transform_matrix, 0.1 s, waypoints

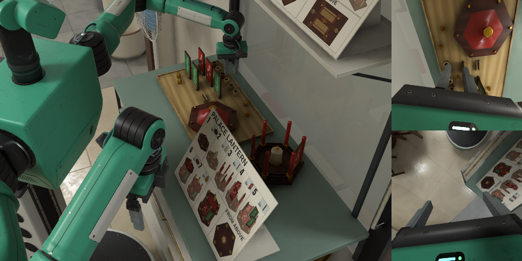R 455 -207 1308, 0 0 -100, 0 100 0, 110. L 416 649 1027, 1 0 -100, -93 -37 -1, 25. Base. Camera 733 -708 2064, -23 68 -70, 95 31 -2
right matrix: -1.000 0.000 -0.002 0.455 0.000 1.000 -0.001 -0.207 0.002 -0.001 -1.000 1.308; gripper: 0.110
left matrix: 0.371 -0.929 0.006 0.416 -0.929 -0.371 -0.001 0.649 0.003 -0.005 -1.000 1.027; gripper: 0.025
base: 0.000 0.000 0.000

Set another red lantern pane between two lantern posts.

right matrix: -1.000 0.000 -0.001 0.455 0.000 1.000 0.000 -0.207 0.001 0.000 -1.000 1.308
left matrix: 0.633 -0.774 0.006 0.312 -0.774 -0.633 -0.003 0.750 0.006 -0.003 -1.000 1.018
